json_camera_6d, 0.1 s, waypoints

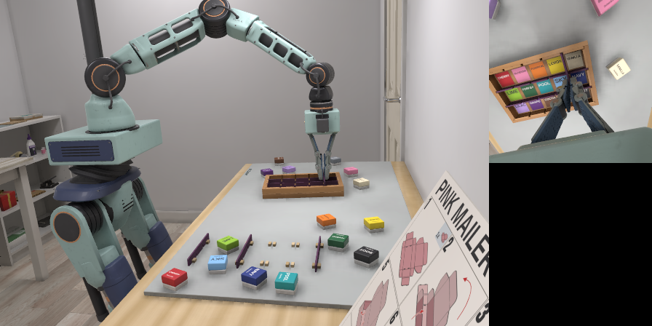R 230 28 1219, 7 97 24, 99 -4 -14, 2. Base. Camera 401, -8 -97 -24
{"arm": {"position": [0.230, 0.028, 1.219], "rotation": [0.127, -0.247, 0.961, 0.989, -0.041, -0.141], "gripper": 0.002}, "base": [0.000, 0.000, 0.000]}

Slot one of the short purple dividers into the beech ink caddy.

{"arm": {"position": [0.231, 0.043, 1.224], "rotation": [0.126, -0.243, 0.962, 0.989, -0.042, -0.140], "gripper": 0.000}, "base": [0.000, 0.000, 0.000]}
